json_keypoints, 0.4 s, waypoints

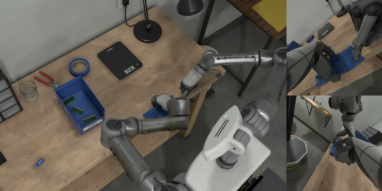R 452 -321 35, 0 18 -98, 3 98 18, 0, tips 27 86 102, 31 118 131, 5 43 71, -10 41 64. L 481 -185 17, 2 0 -100, -100 8 -2, 70, tips 11 -7 134, 25 -93 135, 7 -94 135, -11 -92 131. Base. Camera -20 543 1586, 34 -38 -86, -68 -73 5
{"right": {"points": [451.2, -342.5, 153.2, 451.6, -331.2, 33.4, 452.1, -311.5, 36.9], "thumb": [27.3, 85.6, 101.6], "index": [30.9, 118.4, 130.5], "middle": [5.4, 43.2, 70.7], "ring": [-10.4, 41.1, 63.8]}, "left": {"points": [478.8, -184.4, 137.4, 436.0, -181.0, 16.7, 525.3, -188.2, 18.1], "thumb": [11.5, -7.3, 133.9], "index": [25.2, -92.8, 135.3], "middle": [6.7, -93.5, 134.9], "ring": [-11.2, -91.8, 131.4]}, "base": [0.0, 0.0, 0.000]}

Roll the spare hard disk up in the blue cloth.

{"right": {"points": [451.6, -342.3, 153.6, 452.0, -331.1, 33.7, 452.5, -311.4, 37.2], "thumb": [27.3, 85.1, 102.0], "index": [30.8, 118.2, 130.6], "middle": [5.6, 43.0, 69.3], "ring": [-10.5, 41.3, 63.6]}, "left": {"points": [472.5, -183.6, 136.5, 436.6, -180.4, 16.1, 511.2, -186.5, 16.9], "thumb": [12.5, -21.7, 133.5], "index": [24.9, -85.2, 135.2], "middle": [6.6, -89.9, 134.5], "ring": [-11.2, -89.7, 131.4]}, "base": [0.1, 0.1, 0.000]}
